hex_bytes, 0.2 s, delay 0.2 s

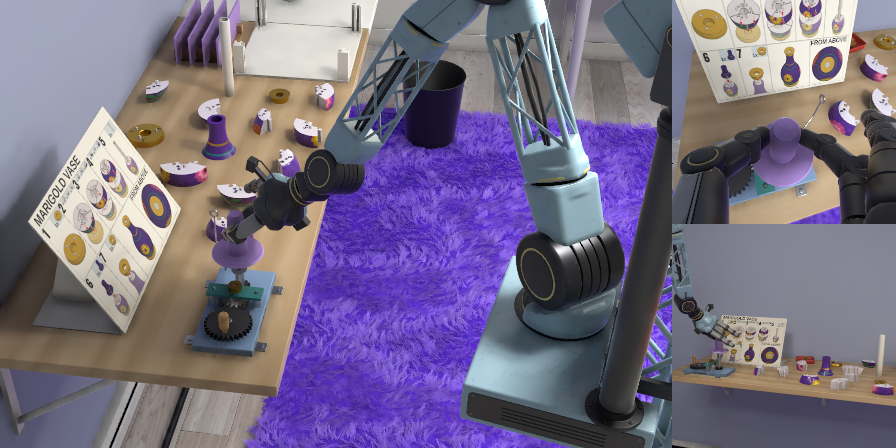R -192 1202 1587, -68 66 31, 41 0 91, 29, tips 0 -27 175, 30 98 175, 0 25 177, -30 105 172. Base. Camera 1388, 0 60 80, 100 0 0

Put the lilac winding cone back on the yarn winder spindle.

7557FB897800800800E8A800800800800800800800800800800800800800800800
